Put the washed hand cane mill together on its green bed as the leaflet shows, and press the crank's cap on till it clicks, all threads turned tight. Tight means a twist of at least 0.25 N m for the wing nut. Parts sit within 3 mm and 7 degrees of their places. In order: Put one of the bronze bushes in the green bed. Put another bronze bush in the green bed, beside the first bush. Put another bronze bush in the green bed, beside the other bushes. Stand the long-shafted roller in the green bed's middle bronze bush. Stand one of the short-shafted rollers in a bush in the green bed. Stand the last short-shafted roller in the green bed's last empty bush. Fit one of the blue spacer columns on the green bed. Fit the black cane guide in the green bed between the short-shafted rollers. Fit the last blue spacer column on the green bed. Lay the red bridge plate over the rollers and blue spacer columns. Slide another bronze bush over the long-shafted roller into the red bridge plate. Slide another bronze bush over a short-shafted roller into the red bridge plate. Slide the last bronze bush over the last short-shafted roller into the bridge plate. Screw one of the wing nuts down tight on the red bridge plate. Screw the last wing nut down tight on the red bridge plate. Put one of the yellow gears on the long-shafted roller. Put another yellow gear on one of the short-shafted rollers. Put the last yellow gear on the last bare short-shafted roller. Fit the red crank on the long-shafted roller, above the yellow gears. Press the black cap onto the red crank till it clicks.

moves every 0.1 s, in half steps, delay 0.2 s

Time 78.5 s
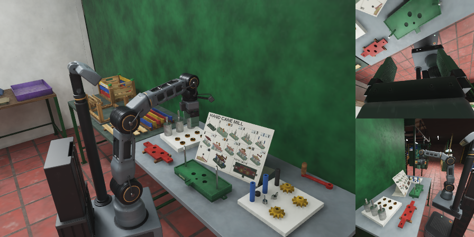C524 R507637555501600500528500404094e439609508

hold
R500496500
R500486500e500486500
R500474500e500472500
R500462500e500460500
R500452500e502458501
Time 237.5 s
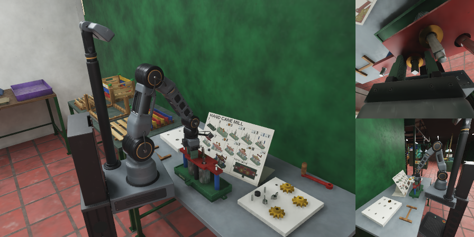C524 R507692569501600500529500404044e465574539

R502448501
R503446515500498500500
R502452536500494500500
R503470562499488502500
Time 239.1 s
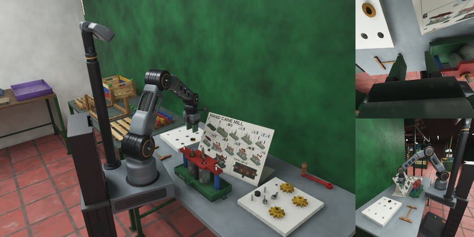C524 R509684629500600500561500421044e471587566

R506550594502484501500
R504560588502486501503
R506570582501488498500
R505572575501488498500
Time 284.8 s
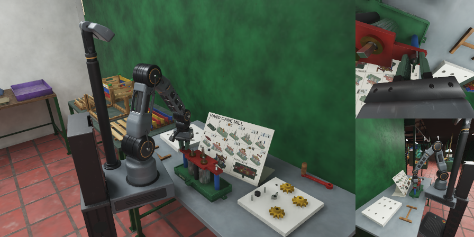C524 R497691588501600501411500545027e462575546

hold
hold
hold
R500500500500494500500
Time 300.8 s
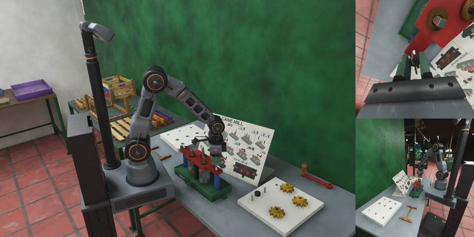C524 R534684534500600500515500599022e471575528

R498518499
R500518500
R500516500
R500514500
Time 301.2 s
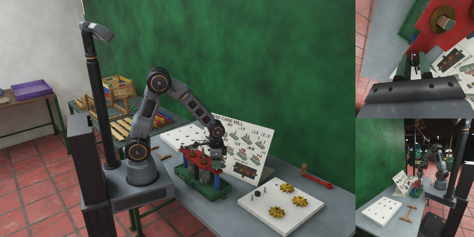C524 R534689534500600499515500599022e475576528

R500510500
hold
hold
R500504500500546500500
R500504500500592500500
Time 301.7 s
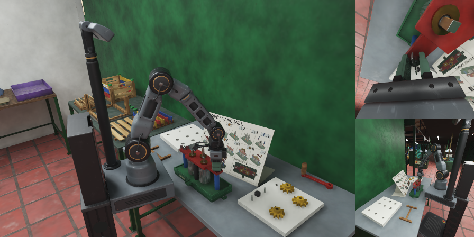C524 R534691534501600499515501599022e477577529

R500504500500612500500
R500504500500614500500
R500504500500616500500
R500504500500616500500
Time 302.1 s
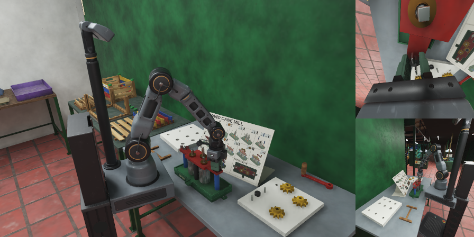C524 R534691534500600499562500578022e477577529

R500504500500614500500
R500504500498614499500
R500504500498616499500
R500504500500616500500
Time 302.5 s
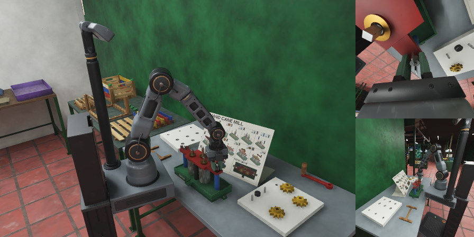C524 R534691534500600500600500508022e477577529

R500504500500616500500
R500502500498616499500
R499502502498616499500
R499502502500614500500
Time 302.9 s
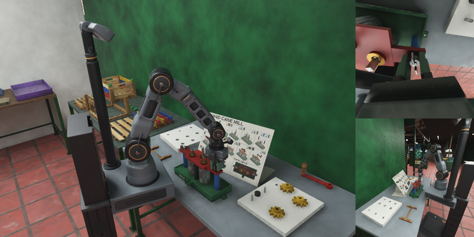C524 R534691534500600500573500431022e477577529

R499502502501614498500
R499502502498616499500
R499502502500616500500
R499502502500614500500
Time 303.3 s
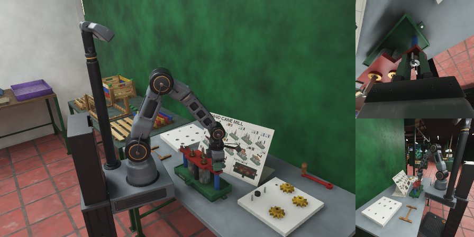C524 R534691534500600500499500400022e477577529

R499502502500614500500
R499502502500616500500
R499502502500616500500
R499502502498616499500
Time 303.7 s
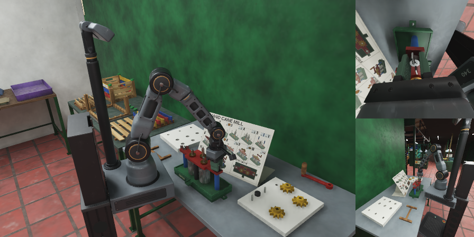C524 R534691533500600499426500433022e477577529

R499502502498616499500
R499502502499614497500
R499502502501614498500
R499502502501616498500
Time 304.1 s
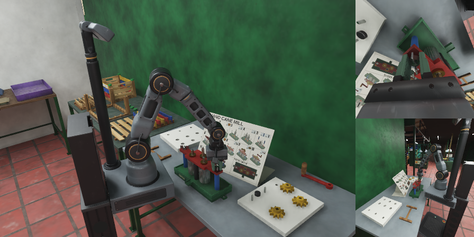C524 R534691533500600499401500510022e477578529

R499502502500616500500
R499502502500608500534
R499502502500570500500
hold
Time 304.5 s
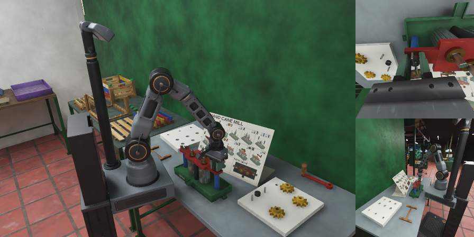C524 R534691533500600500440500580022e477577529

hold
hold
hold
hold
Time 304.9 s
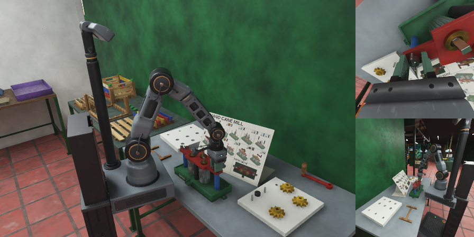C524 R534691534500600500467500594036e477578529

hold
R501500498500494500500
R501500498500454500500
R500500500500412500500
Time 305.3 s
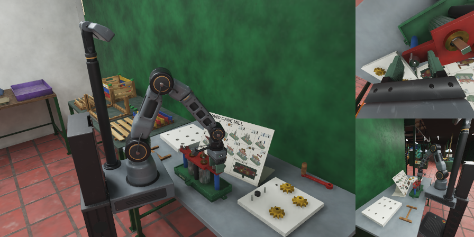C524 R534691534500600500467500594056e477578529

R500500500500390500500
R500500500500386500500
R500500500500386500500
R500500500502386501500
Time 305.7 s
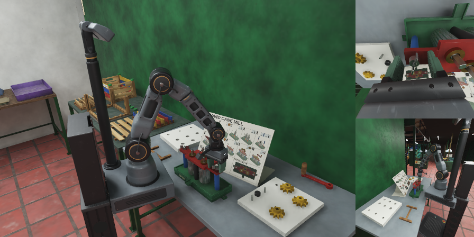C524 R534691534500600499424501565056e477578529

R500500500501386503500
R500500500499386502500
R502500501500386500500
R500500500502386501500
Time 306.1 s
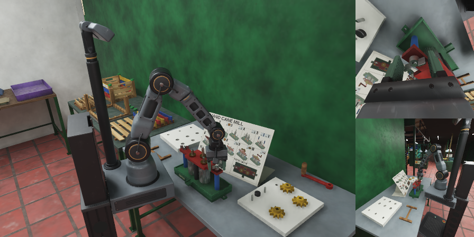C524 R534691534500600500401500488056e477578529

R500500500502386501500
R500500500502386501500
R500500500500386500500
R500500500500388500500
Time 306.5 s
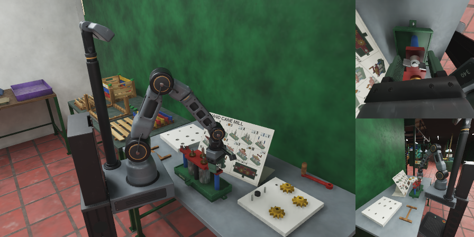C524 R534691534500600500442500418056e477578529

R500500500500386500500
R500500500499386502500
R500500500499386502500
R500500500502386501500
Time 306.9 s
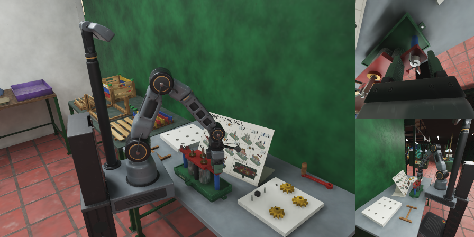C524 R534691534501600500521500402056e477577529

R500500500502386501500
R501500498500386500500
R500500500500386500500
R500500500501386503500
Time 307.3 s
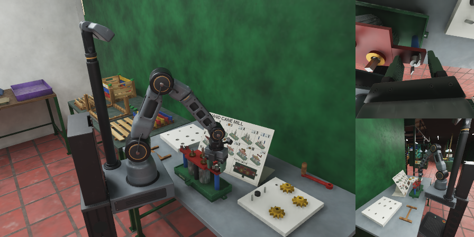C524 R534691534500600500587500450056e477578529

R500498500501386503500
R500500500500386500500
R500500500500386500500
R500500500502386501500
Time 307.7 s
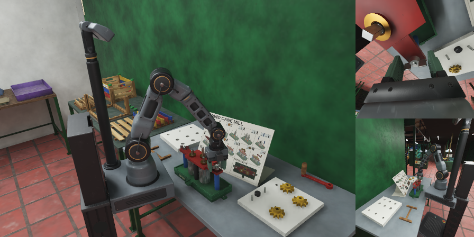C524 R534691534499600499595501530056e478578529

R500500500502386501500
R500500500500394500460
R500500500500432500460
R500500500500472500460
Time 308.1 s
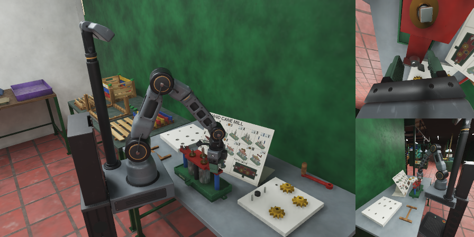C524 R534691534500600499542501591056e478578529

hold
R500500500500500500465
hold
hold
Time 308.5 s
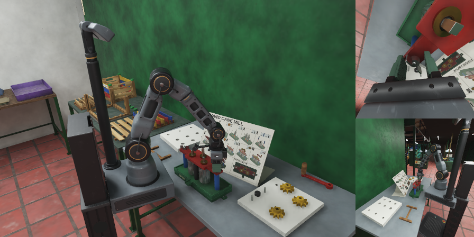C524 R534691534500600499512501599039e477578529

hold
hold
R502498501500546500500
R502498501500592500500
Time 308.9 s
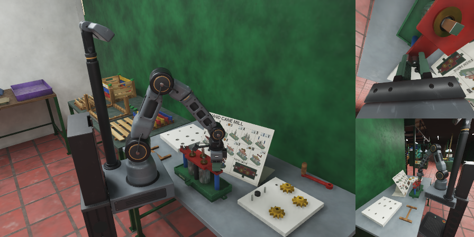C524 R534691534500600499512501599021e478578529

R500498500498614499500
R500498500498616499500
R500498500498616499500
R500498500498614499500
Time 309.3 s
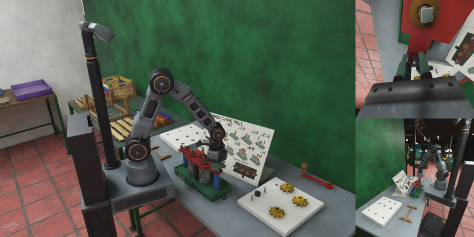C524 R534691534500600499560501580021e478578529

R500498500498614499500
R500498500498614499500
R500498500498614499500
R500498500498614499500
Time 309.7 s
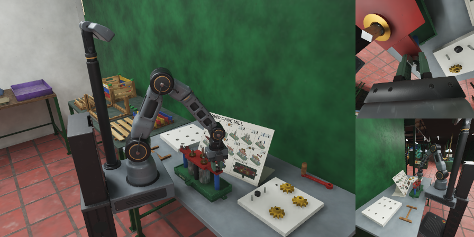C524 R534691534500600500600500509021e478578529

R500498500498614499500
R500498500498614499500
R498498499498614499500
R498498499500616500500
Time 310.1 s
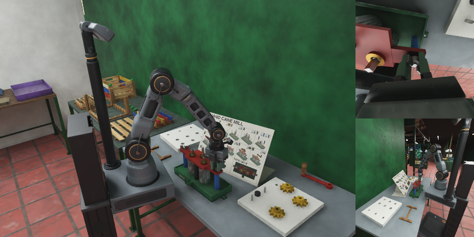C524 R534691534500600500580500441021e478578529

R497498501501616498500
R497498501498614499500
R499498502500614500500
R499498502500614500500
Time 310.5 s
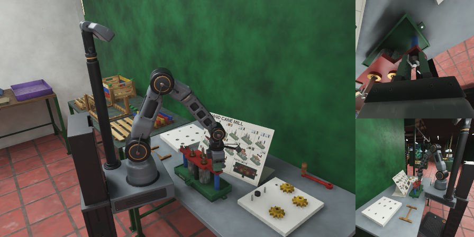C524 R534691534500600500499500400021e478578529

R499498502500614500500
R499498502500614500500
R499498502499616497500
R499498502499616497500
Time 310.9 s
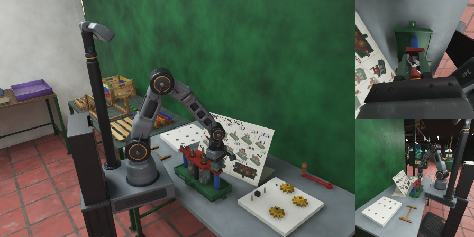C524 R534691533500600499426499433021e478578529

R499498502500614500500
R499498502500614500500
R499498502500614500500
R499498502499614497500
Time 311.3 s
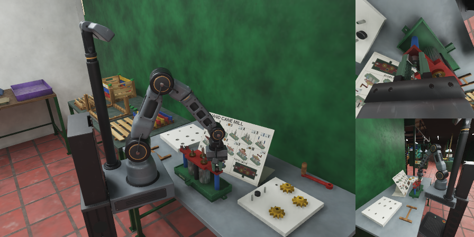C524 R534691533500600499401500510021e478578529

R501498503499614497500
R501498503500606500535
R501498503500570500500
hold
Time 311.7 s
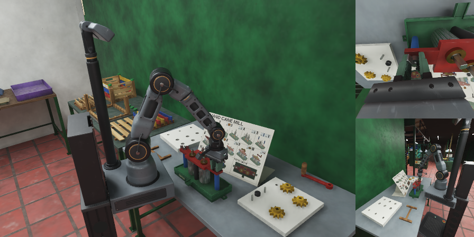C524 R534691533500600499440501580021e478578529

hold
hold
hold
hold
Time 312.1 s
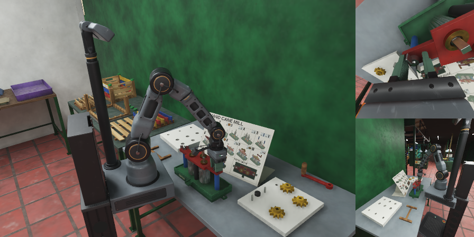C524 R534691534500600499467501595039e478578529

hold
R499500497500494500500
R501500498500458500500
R500500500500418500500
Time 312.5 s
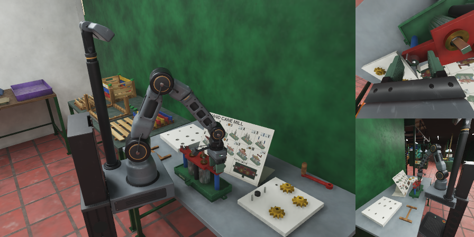C524 R534691534500600499467501594056e478578529

R500500500502396501500
R500500500502392501500
R500500500502394501500
R500500500500394500500
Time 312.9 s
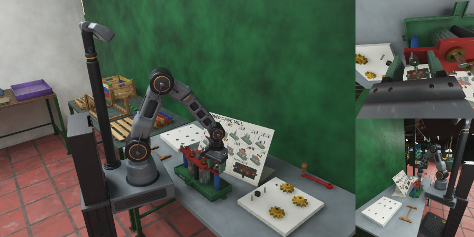C524 R534691534500600499426501567056e477578529

R500500500500394500500
R500500500500392500500
R500500500502392501500
R500498500501394503500
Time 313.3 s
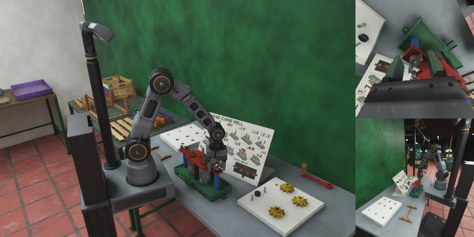C524 R534691534500600499400500496056e477578529

R500498500499394502500
R500500500500392500500
R500500500502392501500
R500500500502394501500
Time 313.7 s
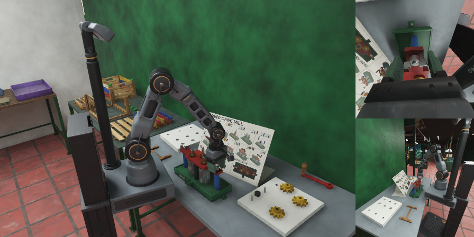C524 R534691534500600499432499427056e477578529

R500500500500394500500
R500500500500394500500
R500500500500394500500
R500500500501394503500
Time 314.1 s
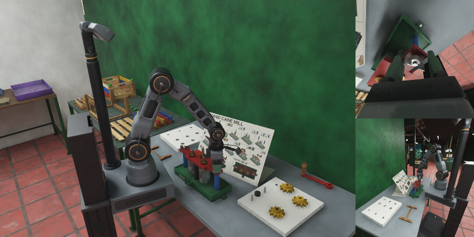C524 R534691534500600500503500400056e477577529

R500500500501392503500
R500500500500400500460
R500500500500436500460
R500500500500474500460
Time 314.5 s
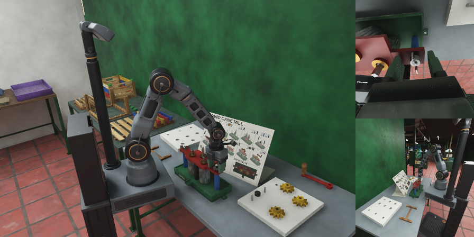C524 R534691534500600500572500431056e478578529

hold
R500500500500500500465
hold
hold
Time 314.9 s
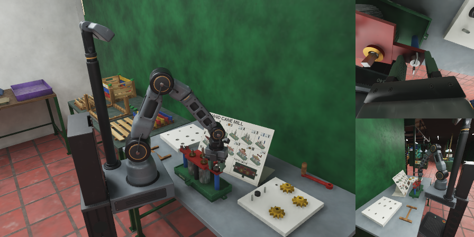C524 R534691534500600499589500455039e478578529

hold
hold
R498500499500542500500
R498500499500586500500
